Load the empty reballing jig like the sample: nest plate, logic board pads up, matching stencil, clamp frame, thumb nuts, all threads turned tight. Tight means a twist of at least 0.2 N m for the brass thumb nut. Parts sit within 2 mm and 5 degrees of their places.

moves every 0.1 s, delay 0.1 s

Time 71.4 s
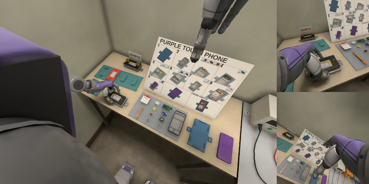C556 R537535310500600500549500587096t515488623i521606624m504606625r487607622e595496263 L471641341541589478452500412039t515490625i515417625m507455563r490457557e395556289 E530556

Lm500500506r500503507
Lm500500506r500501505
L500496500m500500505r500500504
L499489500m500501504
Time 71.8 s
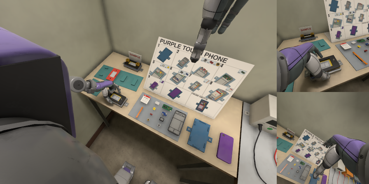C556 R537535310500600500549500587096t515488623i521606624m504606625r487607622e595496263 L470640341541589478452500412043t515493625i515414625m507456572r490460564e395555290 E530556

L499483500t500499500r500500502
L500478500m500500501
L501482500
L501492500e499493502
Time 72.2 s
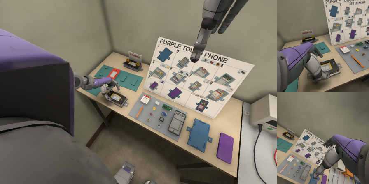C556 R537535310500600500549500587096t515488623i521606624m504606625r487607622e595496263 L470633341540589478452500412042t515492625i515414625m507457574r490460566e394547293 E530556

hold
hold
hold
L498499500504500503500t500496500i500506500
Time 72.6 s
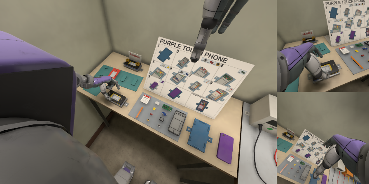C556 R537535310500600500549500587096t515488623i521606624m504606625r487607622e595496263 L470632341541589478452500412042t515492625i515414625m507456574r490460566e393545293 E530556

L495497501508501506500t500490500i500511500
L491496503513501510500t500490500i500512500
L485495505519500514500t500491500i500505500
L479494507523497517500t500498500i500503500
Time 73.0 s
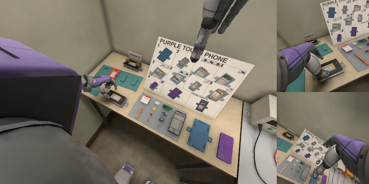C556 R537535310500600500549500587096t515488623i521606624m504606625r487607622e595496263 L466631343527596495451509413027t515482625i515425625m507456574r490460566e391555279 E530556

L476495509523493519500t500498500
L474497512520488520500i501505499
L470499515518483519500t501491498i502511498m500500498r500500498
L467502517512478516500t500499500i500500501m500500501r501500500
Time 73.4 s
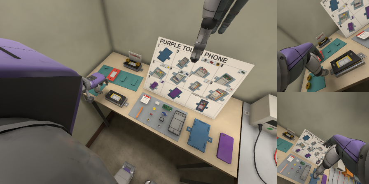C556 R537535310500600500549500587096t515488623i521606624m504606625r487607622e595496263 L452629349496596527462523411021t515479624i516430624m507456573r490460566e399575256 E530556

L466505518505474512500i499496501r500500501
L468507519499473506500r500500501
L471509518495473500500
L475509516492474495500
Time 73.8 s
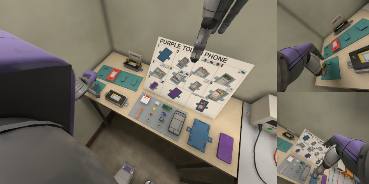C556 R537535310500600500549500587096t515488623i521606624m504606625r487607622e595496263 L437632356477595521498521402023t515480625i515427626m507456575r490460566e413588255 E530556

L477509514492475491500e517512522
L479509512493476488500e514509521
L480509511494476486500
L483508509496479487500
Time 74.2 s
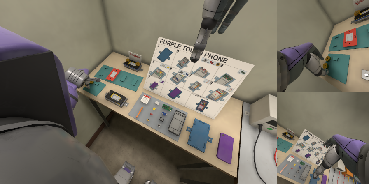C556 R537535310500600500549500587096t515488623i521606624m504606625r487607622e595496263 L429636360487599505532508406023t515480625i515426626m507456575r490460566e418592262 E530556

L487505507498484490500
L492504504499490493500
hold
hold
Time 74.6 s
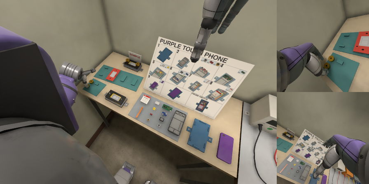C556 R537535310500600500549500587096t515488623i521606624m504606625r487607622e595496263 L424638362501600500552499415023t515480625i515426626m507456575r490460566e423595267 E530556

L500500500
L500506500500501501500
L500512501500501502500
L500513501
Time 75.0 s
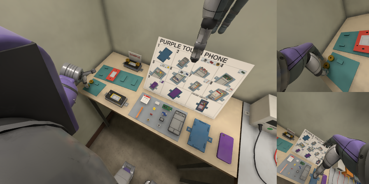C556 R537535310500600500549500587096t515488623i521606624m504606625r487607622e595496263 L424641363500600500551500414023t515480625i515426626m507456575r490460566e423595267 E530556

L500511500
L500507500
L500505500
L500503500
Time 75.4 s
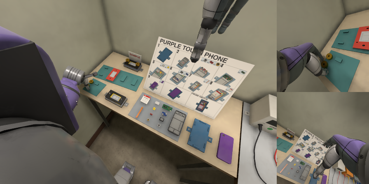C556 R537535310500600500549500587096t515488623i521606624m504606625r487607622e595496263 L424644363499600500551501414023t515480625i515426626m507456575r490460566e424596267 E530556

hold
hold
Lt500495500i500504500
Lt500493500i500506500
Li500506500
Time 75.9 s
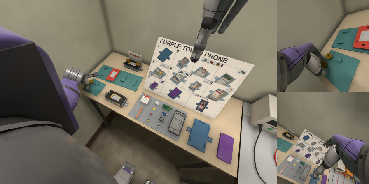C556 R537535310500600500549500587096t515488623i521606624m504606625r487607622e595496263 L424644363499600500551501414018t515476625i515429626m507456575r490460566e424596267 E530556

Lt500494500i500506500
Lt500495500i500506500
Lt500499500i500502500
Lt501494498i501507498m500500499r500500499
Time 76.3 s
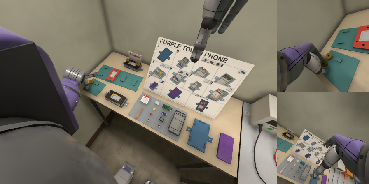C556 R537535310500600500549500587096t515488623i521606624m504606625r487607622e595496263 L424644363499600500551501414013t515473625i515433626m507456575r490460566e424596267 E530556

Lt501487496i502513496m500500497r500500497
Lt502482494i503517494
L500496500m500500497r500500497
L500492500t502482495i503517495m500500497r500500497
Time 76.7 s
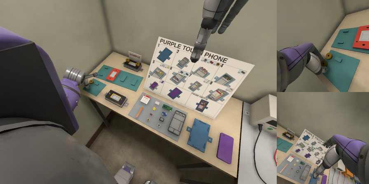C556 R537535310500600500549500587096t515488623i521606624m504606625r487607622e595496263 L424644363499600500551501414011t515471624i516435625m507456572r490460563e424596267 E530556

L500487500m500500497
L500483500m500500497r500500497
L500483500
L500486500t502483495m500500497r500499497
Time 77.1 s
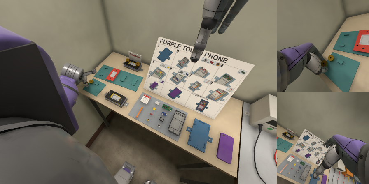C556 R537535310500600500549500587096t515488623i521606624m504606625r487607622e595496263 L424638363499600500551501414010t515471624i516435626m507456568r490460560e423595267 E530556

L500492500
Lm500500497r500499498
hold
Lt503483495m500500497r500499499
L501499500
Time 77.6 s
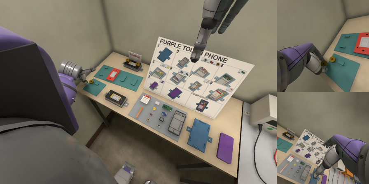C556 R537535310500600500549500587096t515488623i521606624m504606625r487607622e595496263 L424636362499600500551501414010t515471624i516435626m507456565r490458557e422594267 E530556

L507494497
L515490493500501500500
L526490487499502500500
L536492482499503500500e506504492
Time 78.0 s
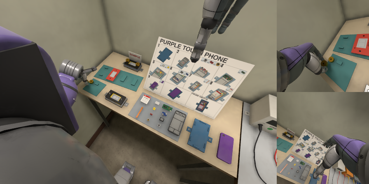C556 R537535310500600500549500587096t515488623i521606624m504606625r487607622e595496263 L429633360499600500551501414010t515471624i516435626m507456563r490458557e424595266 E530556

L544495478500504500500
L548498476500505499500
L549500476499505499500
L549500477499504500500
